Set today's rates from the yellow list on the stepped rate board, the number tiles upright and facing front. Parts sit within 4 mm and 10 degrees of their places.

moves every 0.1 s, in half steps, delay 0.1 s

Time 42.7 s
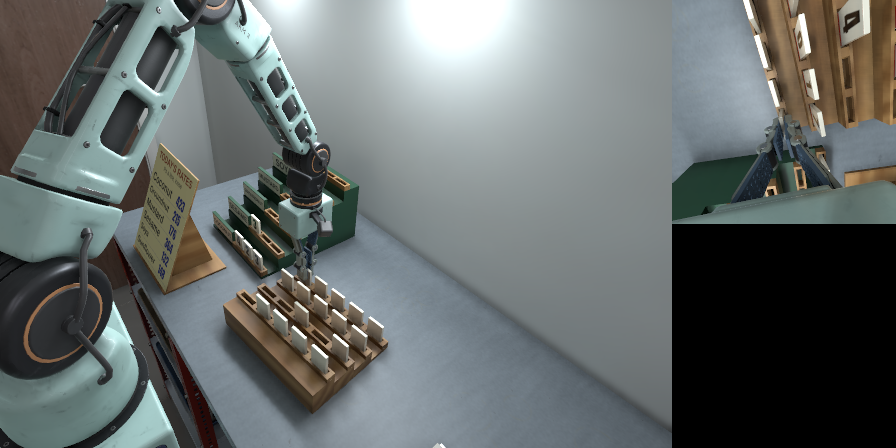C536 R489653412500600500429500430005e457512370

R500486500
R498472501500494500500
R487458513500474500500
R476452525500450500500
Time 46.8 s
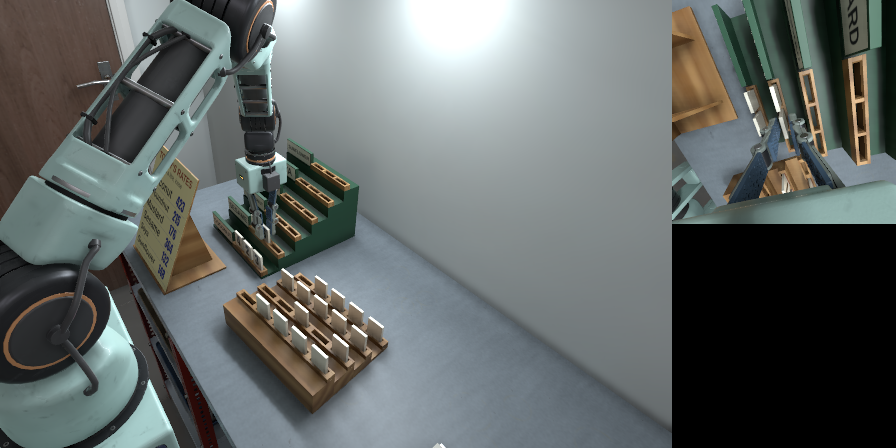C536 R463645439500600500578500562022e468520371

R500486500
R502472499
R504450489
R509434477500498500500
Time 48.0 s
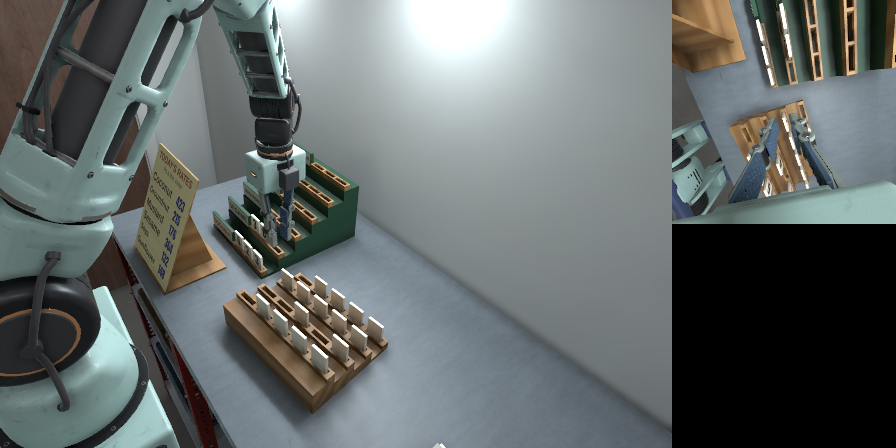C536 R477626407500600501575499567022e469498341

R543504403498496501500
R539506406500496500500
R535512413499496498500
R530518429497496500500
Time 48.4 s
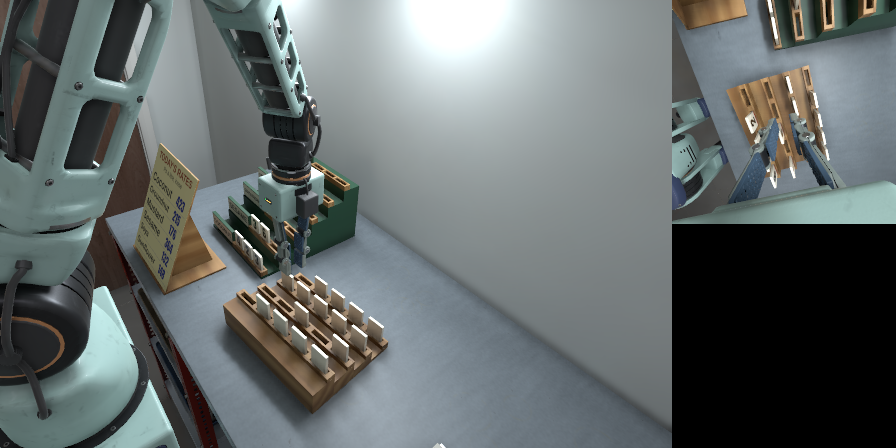C536 R485627386500600501572499569022e467493328

R518522459
R507524484
R500518497
R500510500
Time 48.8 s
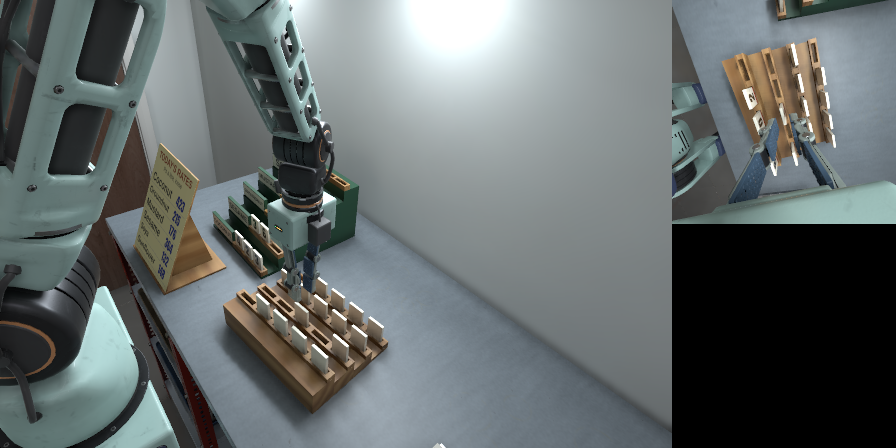C536 R489631376500600500571500570022e468493325

hold
hold
hold
R500516497
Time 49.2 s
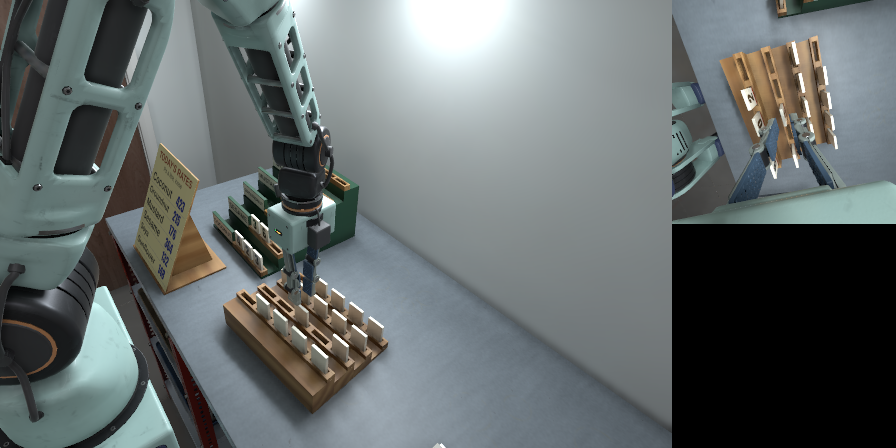C536 R489632376500600500571500570022e469493326

R502536496
R500548497
R500550500
R499538498
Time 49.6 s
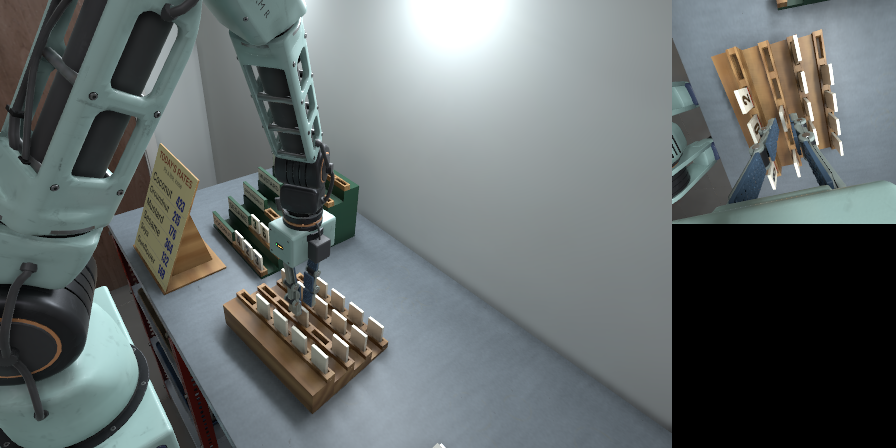C536 R490642375500600500571500570022e475498331

R500522500502500499478
hold
R500502500
hold
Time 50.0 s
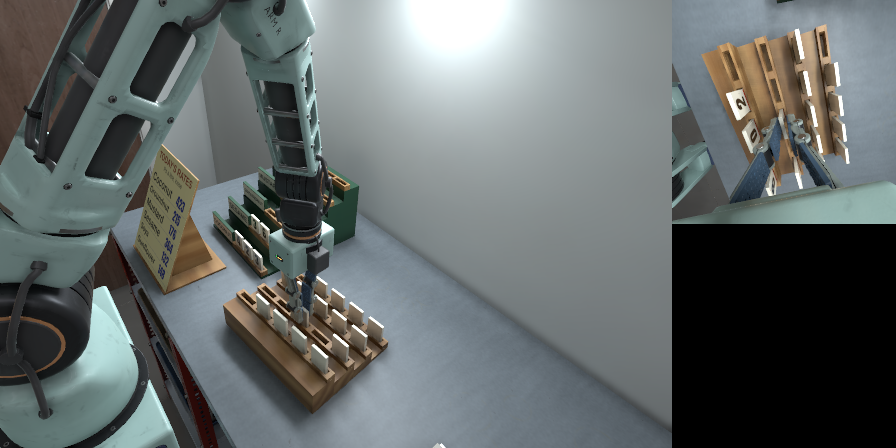C536 R490645375500600500571500570007e476499333

hold
hold
R500498500
R500486500
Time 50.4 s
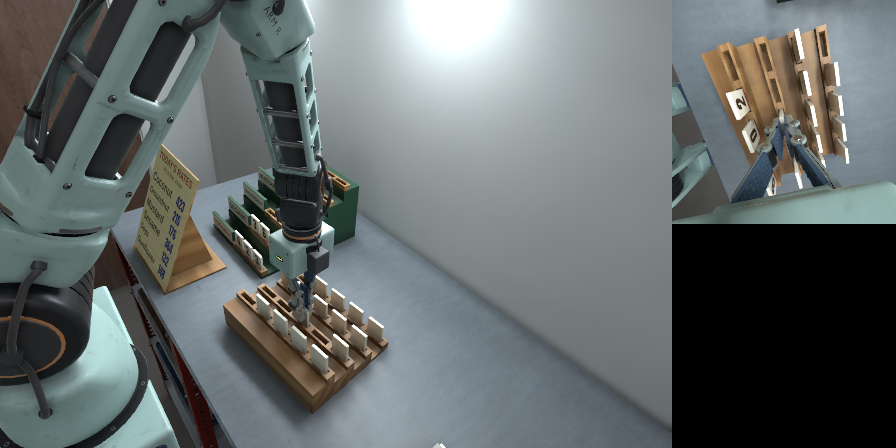C536 R490645375500600500571500570005e476499333

R498472504500502500500
R491464523500520500500
R484460547498542501500
R480468555498564501500
